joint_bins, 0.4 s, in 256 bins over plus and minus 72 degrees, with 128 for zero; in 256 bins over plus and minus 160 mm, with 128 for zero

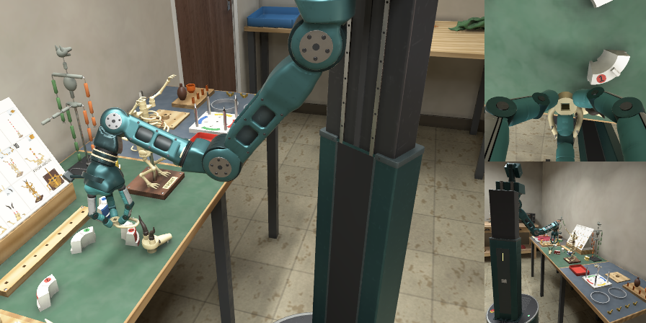R joints 51 30 84 35 -94 128, 428 -334 905, -3 4 -100, -98 -18 2, 18, tips 0 -17 152, 16 9 152, -15 8 153. Torso joints 705. Base. Camera 753 608 1592, -53 -68 -50, -77 63 -4

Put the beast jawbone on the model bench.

119 120 114 126 148 121 5 128 129 127 127 126 127 129 127 127 128 128 128 128
